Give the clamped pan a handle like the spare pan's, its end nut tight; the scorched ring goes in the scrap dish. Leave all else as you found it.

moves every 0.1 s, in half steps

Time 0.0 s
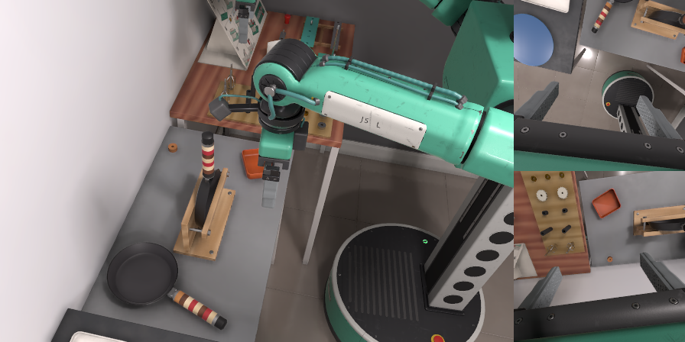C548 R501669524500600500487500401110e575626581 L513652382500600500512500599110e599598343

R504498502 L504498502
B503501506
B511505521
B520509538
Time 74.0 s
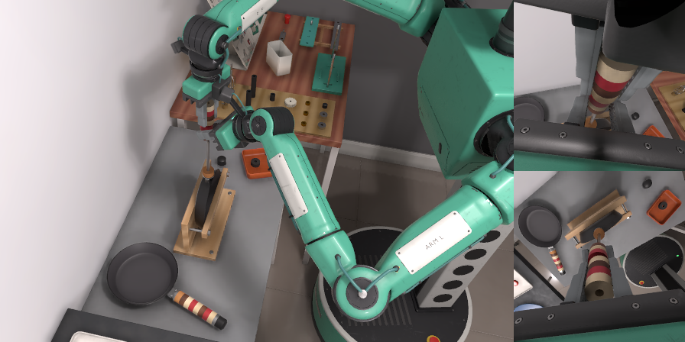C548 R481687454500600500556500583028e538624528 L478696455431556546556500583027e560701357

L502538502
R500500502 L502548502
L500554502
L498526502
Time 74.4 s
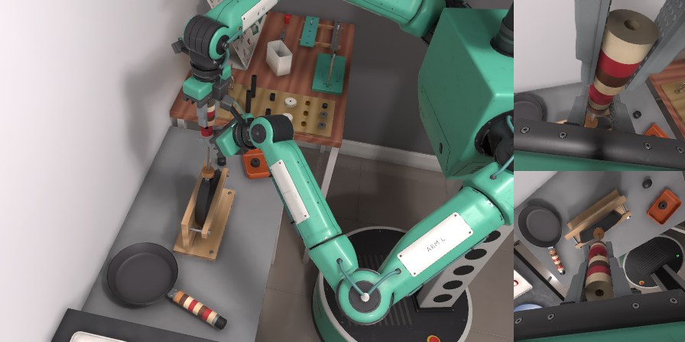C548 R481687454500600500556500583028e538625528 L478701455432557546556500583027e562704356

hold
hold
hold
hold
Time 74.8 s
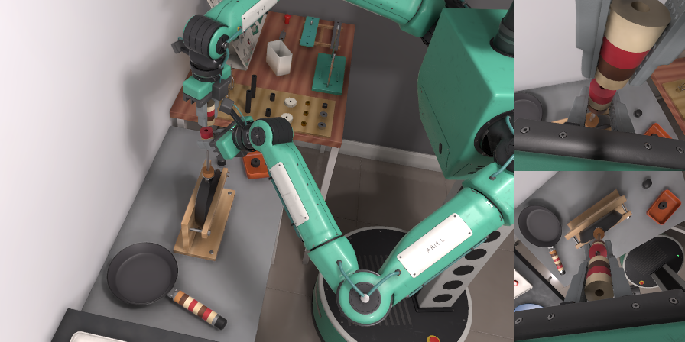C548 R481687454500600500556500583028e538624528 L478704455432557546556500583027e562705356

L500512502e504512508
L500526502
R500504502 L500546502
R498508502 L500562502
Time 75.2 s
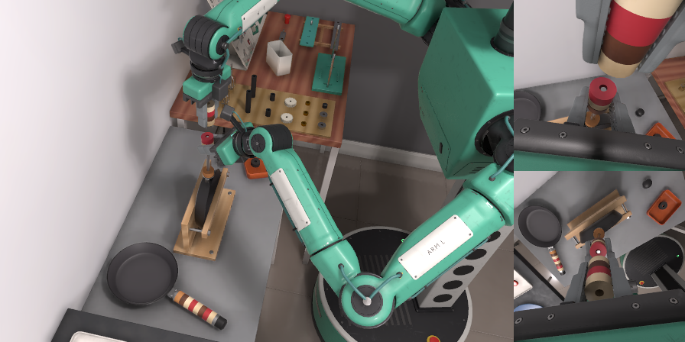C548 R481687454500600500556500583028e538624528 L478710455432557546556500583027e564708356

R498508502 L500564500
R500508502 L502562500
L504552500
L504542500
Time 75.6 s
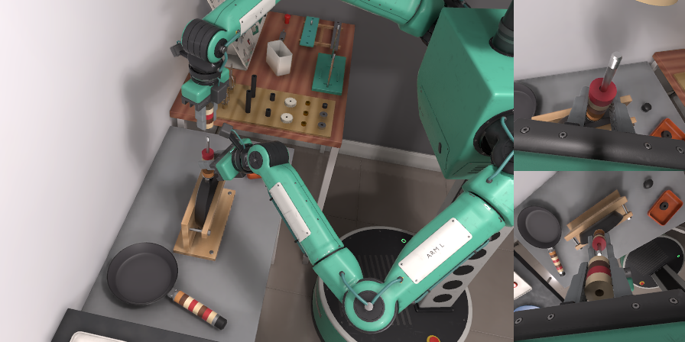C548 R480689454500600500556500583028e538625528 L478723455432558546556500583027e568713356

L504526500
L504516500
hold
hold
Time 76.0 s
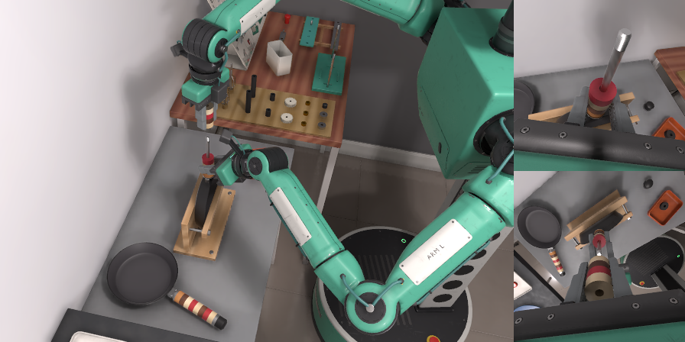C548 R480689454500600500556500583028e538625528 L478726455432557546556500583027e569715356

hold
hold
hold
R504498500
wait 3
R504504500
R504510500
R504520500
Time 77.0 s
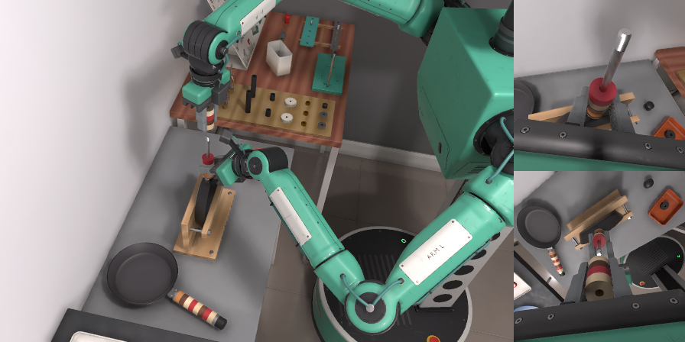C548 R481690454500600500556500583028e538626528 L478726455432557546556500583027e569715356

R502528500
R502530500
R504530500
R504530500
